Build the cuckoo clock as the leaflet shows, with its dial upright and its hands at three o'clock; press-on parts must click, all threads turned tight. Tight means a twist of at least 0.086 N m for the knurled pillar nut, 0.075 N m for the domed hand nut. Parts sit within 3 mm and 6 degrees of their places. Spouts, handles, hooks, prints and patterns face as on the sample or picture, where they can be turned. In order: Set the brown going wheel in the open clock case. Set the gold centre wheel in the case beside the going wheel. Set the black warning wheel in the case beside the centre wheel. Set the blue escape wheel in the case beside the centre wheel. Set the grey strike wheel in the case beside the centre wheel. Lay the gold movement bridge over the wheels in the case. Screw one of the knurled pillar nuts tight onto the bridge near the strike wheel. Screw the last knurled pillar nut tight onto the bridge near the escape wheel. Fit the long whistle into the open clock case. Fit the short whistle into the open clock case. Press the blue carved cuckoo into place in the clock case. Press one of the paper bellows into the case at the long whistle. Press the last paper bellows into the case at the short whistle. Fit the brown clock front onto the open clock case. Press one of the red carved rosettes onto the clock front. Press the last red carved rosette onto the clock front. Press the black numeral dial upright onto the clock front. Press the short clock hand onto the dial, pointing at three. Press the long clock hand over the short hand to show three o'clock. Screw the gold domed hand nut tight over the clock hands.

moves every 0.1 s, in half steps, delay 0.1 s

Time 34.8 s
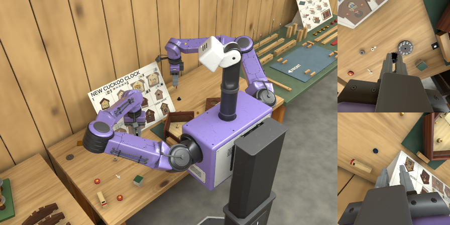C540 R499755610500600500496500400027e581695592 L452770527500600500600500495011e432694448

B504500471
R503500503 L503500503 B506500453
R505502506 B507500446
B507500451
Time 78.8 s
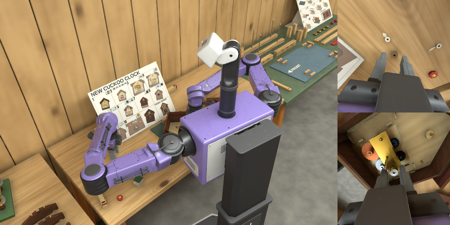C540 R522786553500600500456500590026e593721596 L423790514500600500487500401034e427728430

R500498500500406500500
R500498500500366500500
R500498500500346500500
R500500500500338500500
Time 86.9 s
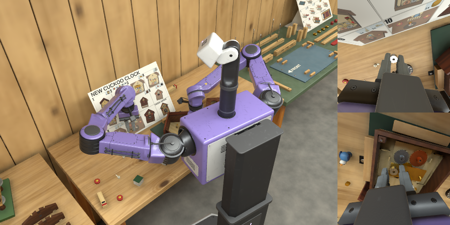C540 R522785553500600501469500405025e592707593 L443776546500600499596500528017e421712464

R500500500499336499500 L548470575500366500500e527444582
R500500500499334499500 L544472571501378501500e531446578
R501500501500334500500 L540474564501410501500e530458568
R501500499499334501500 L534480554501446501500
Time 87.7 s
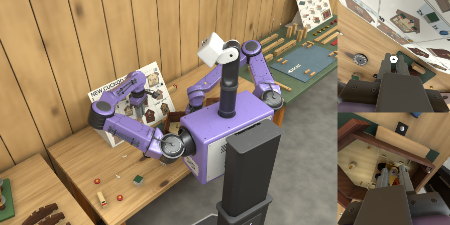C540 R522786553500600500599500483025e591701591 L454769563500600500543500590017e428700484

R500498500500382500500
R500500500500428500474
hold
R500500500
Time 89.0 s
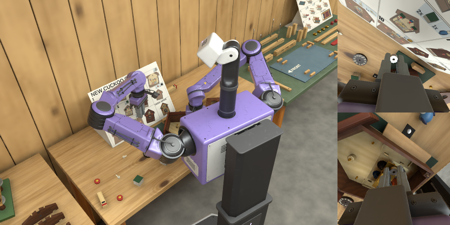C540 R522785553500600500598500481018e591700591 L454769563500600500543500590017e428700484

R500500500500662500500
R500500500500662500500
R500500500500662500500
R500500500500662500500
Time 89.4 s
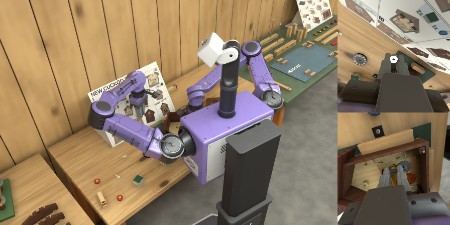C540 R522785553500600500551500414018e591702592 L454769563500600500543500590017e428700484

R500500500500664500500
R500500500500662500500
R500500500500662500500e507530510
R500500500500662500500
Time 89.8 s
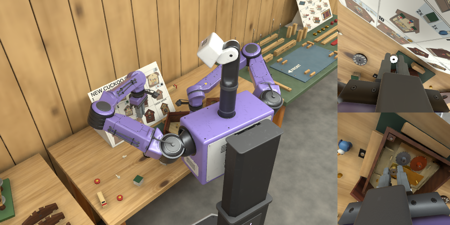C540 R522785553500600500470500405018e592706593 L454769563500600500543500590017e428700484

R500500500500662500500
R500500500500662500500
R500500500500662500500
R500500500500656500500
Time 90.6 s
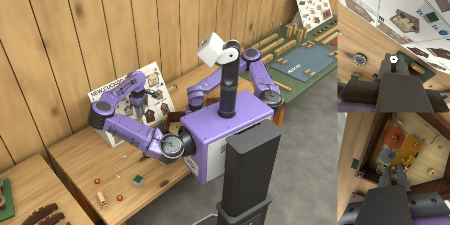C540 R522785553500600500401500516018e593714595 L454769563500600500543500590017e428700484

hold
hold
hold
R500500500500500500510
R500500500500500500508
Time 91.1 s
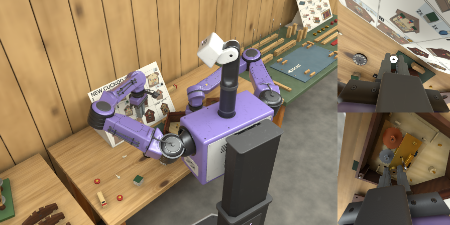C540 R522785553500600500402500519018e593714595 L454769563500600500543500590017e428700484

hold
hold
R500496500
R501478499
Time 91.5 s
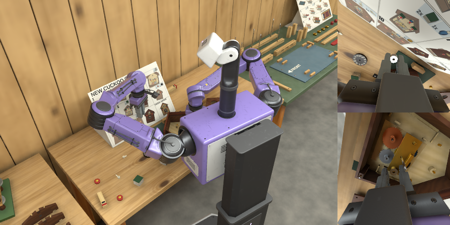C540 R522786553500600500402500519026e593714595 L454769563500600500543500590017e428700484

R500456500
R500430500
R501418501500498500500
R509422513500490500500
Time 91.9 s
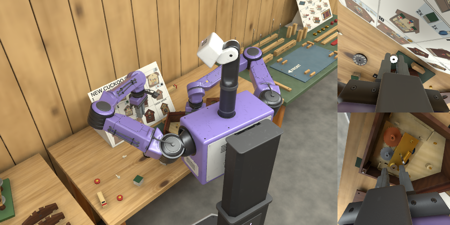C540 R522779553500600500402500519026e594712595 L454769563500600500543500590017e428700484

R520436530500478500509
R539458559500458500500
R557474584500440500500
R570488604500424500500
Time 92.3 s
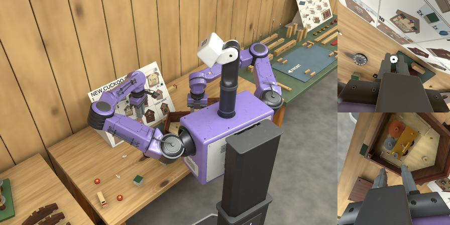C540 R526770558500600500400500506035e599706593 L454769563501600500543500590017e428700484

R577496617500416500500
R581500622500410500500
R582504626501410499500
R582506626501408499500
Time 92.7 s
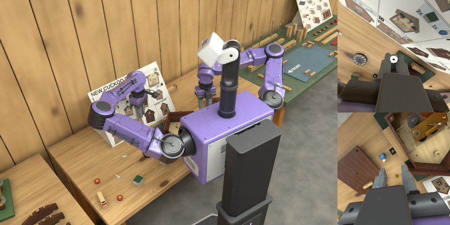C540 R537769575499600500407499464035e617706591 L454769563500600500543500590017e428700484

R582506626501408499500
R582506626501408499500
R583506627501408499500
R583506627501408499500
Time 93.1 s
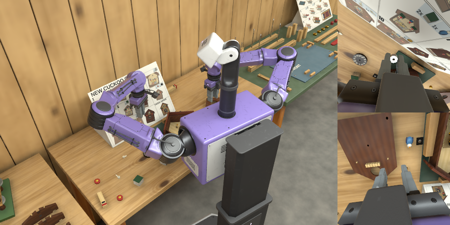C540 R549769594499600500433499426035e631708586 L454769563500600500543500590017e428700484

R583504627501408499500
R583504627501410499500
R583506627501410499500
R583506627501410499500e519514491
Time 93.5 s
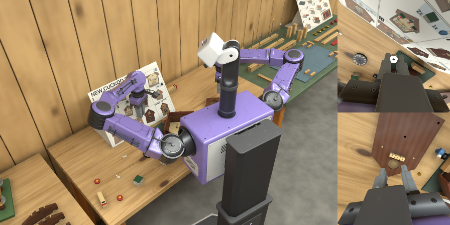C540 R561770613499600500475500403035e639710582 L454769563500600500543500590017e428700484

R583506627501410499500
R581506622501420499500
R575506613501434499500
R562504593501456499500
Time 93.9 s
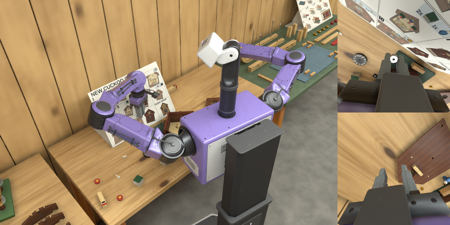C540 R574771631499600499519500402035e641712581 L454769563500600500543500590017e428700484

R547502571
R528500545
hold
hold
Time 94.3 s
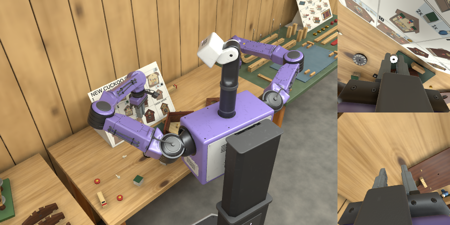C540 R581771642500600500533500406035e640711582 L454769563500600500543500590017e428700484

hold
R500500500
hold
B500500501
B504500509
B510500523
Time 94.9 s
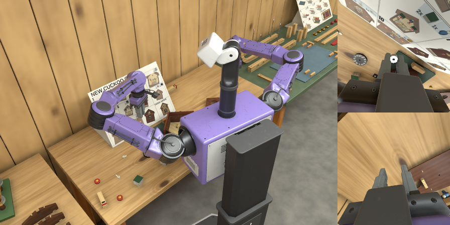C540 R581771642500600500533500406035e639711582 L454769563500600500543500590017e428700484

R496500501 L497500500 B517501541
B523501555
B528502565
R494500500 L496502498 B531502569
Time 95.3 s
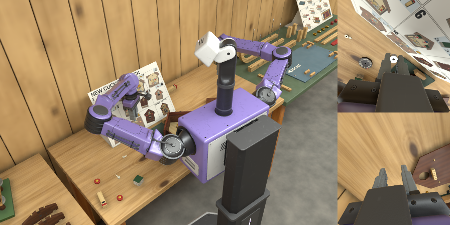C540 R561771649500600500543500410035e625711595 L443769557500600500533500594017e425700476

B532502572
B531502569
B527501563
B522501552
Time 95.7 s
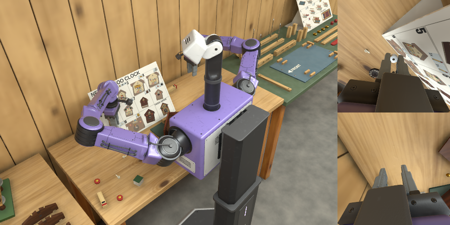C540 R518772657500600500560500420035e592711617 L421769543500600500514500599017e420700460

B516501538
B509500523
R506498500 L504496502
R508498500
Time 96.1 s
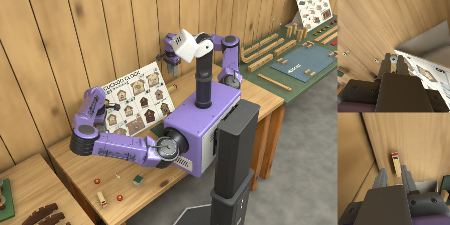C540 R494772658500600500569500427035e572711627 L410770533501600500502500600017e419700451

hold
hold
hold
hold
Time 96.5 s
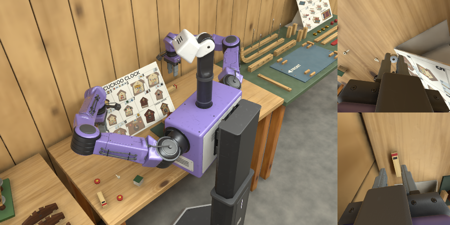C540 R495771658500600500569500427035e573711627 L411769533500600500502500600017e419700451

hold
hold
R501518499
R500540497
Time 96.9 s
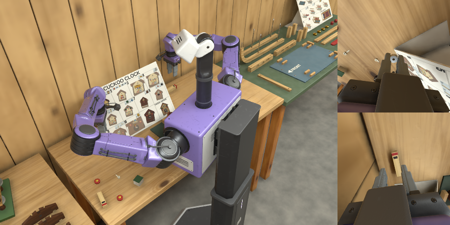C540 R495771658500600500569500427035e572711627 L411769533500600500502500600017e419700451

R502566496
R502580496
R502576496
R502562496
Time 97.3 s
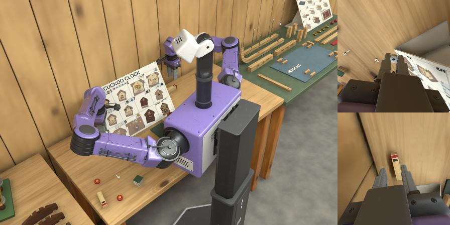C540 R495779657500600500569500427035e572713627 L411769533500600500502500600017e419700451

R500540497
hold
R500508500
hold
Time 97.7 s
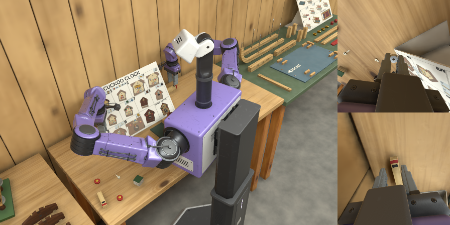C540 R495787657500600500569500427035e572716628 L411769533500600500502500600017e419700451

hold
R500514494500496500500
R499526490500494500500
R500536489
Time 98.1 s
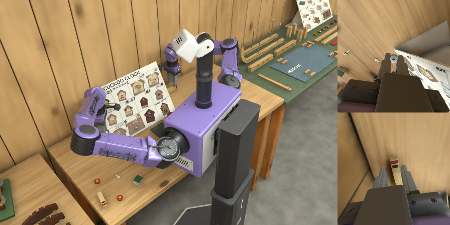C540 R495788657500600500569500428035e572716628 L411769533500600500502500600017e419700451

R499538493
R500530497
hold
hold
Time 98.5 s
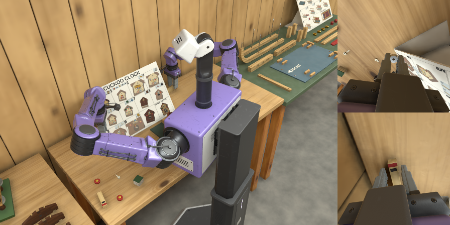C540 R495793656500600500571500429035e571717628 L411769533500600500502500600017e419700451

hold
hold
R500500500500498500465
hold
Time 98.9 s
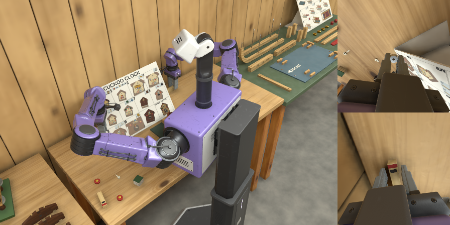C540 R495794656500600500571500429032e571717628 L411769533500600500502500600017e419700451

hold
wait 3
R500482497500508500500
R502464493500522500500
R503452486500552500500
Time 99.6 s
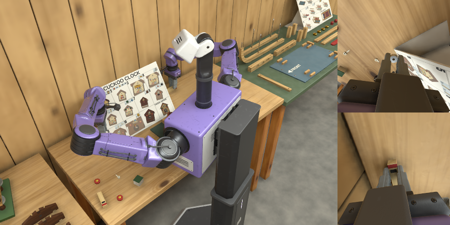C540 R495794656500600500571500429019e571717628 L411769533500600500502500600017e419700451

R506452478500584500500
R508456473500610500500
R508464471500624500500
R508468468500630500500
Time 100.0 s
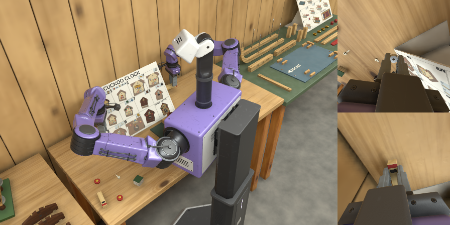C540 R495787653500600500543500410019e574716627 L411769533500600500502500600017e419700451

R508472468500634500500
R508472468500634500500
R510474466500636500500
R510476466500634500500
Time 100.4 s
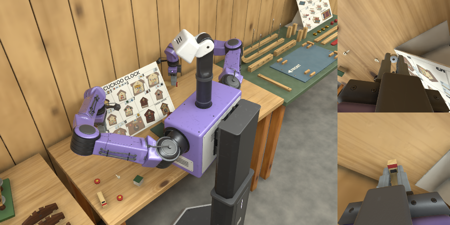C540 R496782649500600500476500403019e577716626 L411769533500600500502500600017e419700451

R510478466500636500500
R510478469500634500500
R508478468500634500500
R508478468500634500500
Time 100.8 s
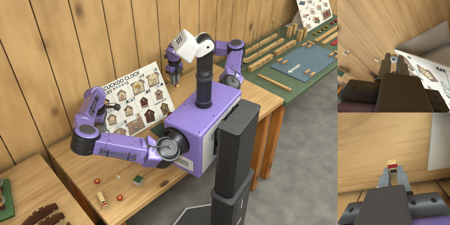C540 R498778644500600501419500441019e580717626 L411769533500600500502500600017e419700451

R510478466500636500500
R510480466500636500500
R511480468499636501500
R511480468499634501500e513510496
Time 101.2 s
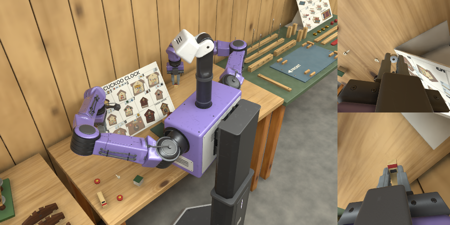C540 R499775639500600501400500507019e582717625 L411769533500600500502500600017e419700451

R510478469500634500500e511512498
R510480466499634499500
R508480468499634499500
R508480468500630500500
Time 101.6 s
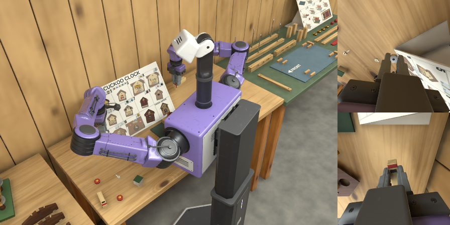C540 R501772634500600501428499570019e584719625 L411769533500600500502500600017e419700451

R508480471500620500500
R508480471500592500500
R508482471500562500500
R506486478
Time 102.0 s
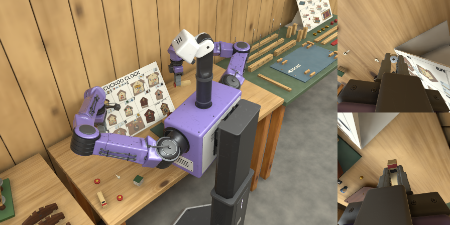C540 R502769629500600501484499599019e585719624 L411769533500600500502500600017e419700451

hold
hold
hold
hold
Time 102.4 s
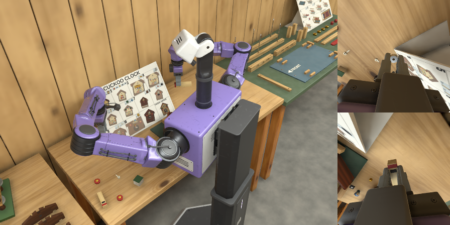C540 R503767627500600501498499600019e586719624 L411769533500600500502500600017e419700451

hold
B494500496
B483500488
R503498497500502500500 B469501478
R510496496 L509494497 B457501468
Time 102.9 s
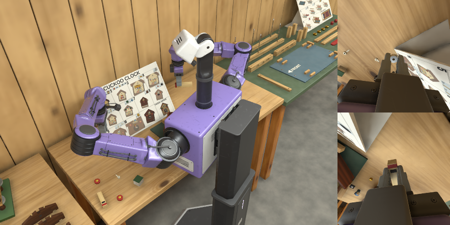C540 R505768626501600500498500600019e589719622 L412770533501600500503500600017e421700450

B447502461
B439503457
B434503453
B431503454
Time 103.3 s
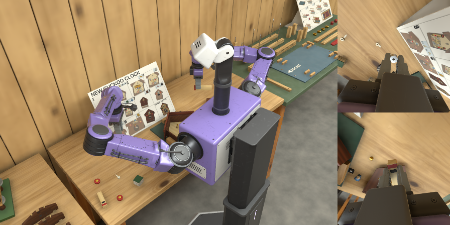C540 R535768616500600500510500600019e617720604 L433769533500600500513500599017e433700450

B431503454
R500498497 B433503454
B438503458
B445502464
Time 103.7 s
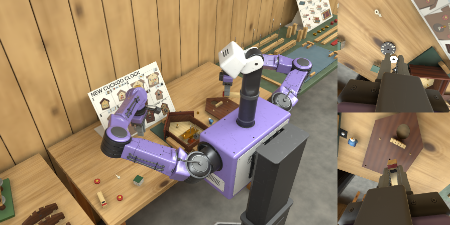C540 R572767597500600500522500597019e652720575 L460769529500600500526500597017e449700447

B455502471
B467501478
R494502503 B480501486
L494504503
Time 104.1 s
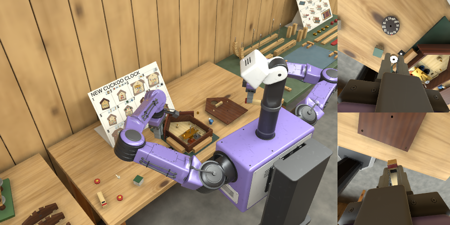C540 R596767581500600501531499595019e674720552 L479769523500600500535500594017e459700443

hold
hold
hold
hold
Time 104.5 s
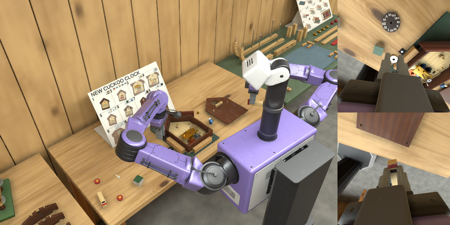C540 R597768580501600500532500595019e675720550 L479769523501600500535500594017e460700442

L518498508500496500500 B500500500
L533500521500492500500
L555502539500488500500
L577502551500484500500e532482566
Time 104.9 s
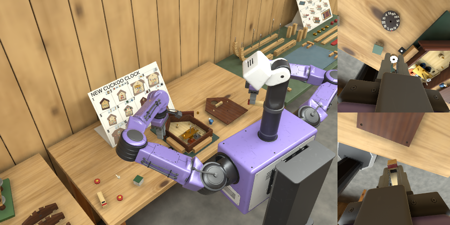C540 R598767580500600500532499595019e675720550 L481769523500600500534500594017e461699444

L594502560501480501500e541480579
L604502564501476501500e548484587
L601502564501478501500e552484585
L593502561501480499500e553488577
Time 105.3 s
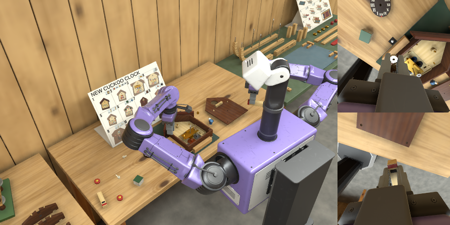C540 R598767580501600500532499595019e675720550 L494769532500600500525500597017e466696455

L576500549501486499500e545490560
L557500535501490499500e534496545
L536500521
hold
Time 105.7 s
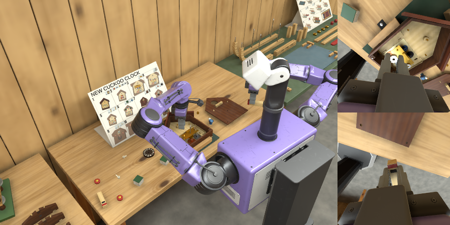C540 R598768580501600500532500595019e675720550 L506770540500600500516500599017e474695465

hold
hold
hold
L497512503
L496526504
